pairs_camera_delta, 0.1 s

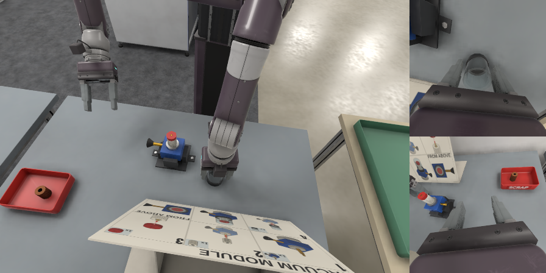R -298 -87 609, 8 100 0, -99 8 -12, 61. L 33 115 648, -5 57 82, 100 2 5, 65. Base. Camera 1449, 6 -57 -82

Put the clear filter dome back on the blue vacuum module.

R: position x=+0 y=+0 z=+0 | L: position x=+0 y=+0 z=+0 grip=-40 | base forward=+0 left=+0 turn_left=+0.0
